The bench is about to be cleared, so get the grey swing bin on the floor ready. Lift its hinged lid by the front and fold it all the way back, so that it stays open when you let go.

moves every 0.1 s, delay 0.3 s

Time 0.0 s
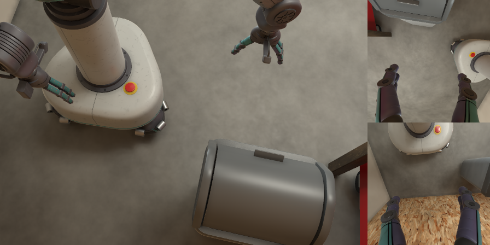C570 R432663324500600500599500483083t500450596i508549597m492549597e395586347 L542663347500600500401500516083t500550596i508451597m492451597e504580343

hold
L501503497499496502500t500496500i500504500m500504500
L504508493498490504500t500493500i500507500m500507500
L506513489498486506500t500490500i500510500m500510500
L508517485497483507500t500489500i500510500m500510500
L508520483496482507500t500491500i500511500m500511500
L508521483496482507500t500493500i500511500m500511500
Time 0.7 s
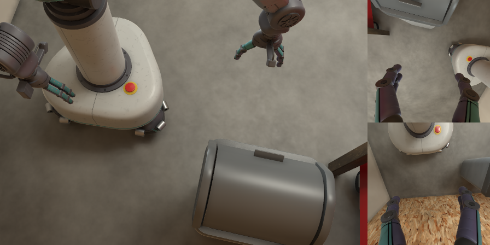C570 R432663324500600500599500483083t500450596i508549597m492549597e395586347 L543665345496600498400496507077t500545596i508456597m492456597e506582343

L508520483496483507500t500495500i500511500m500511500
L508519483496483507500t500495500i500511500m500511500
L508519484496483507500t500494500i500510500m500510500
L507519485495483507500t500493500i500505500m500505500
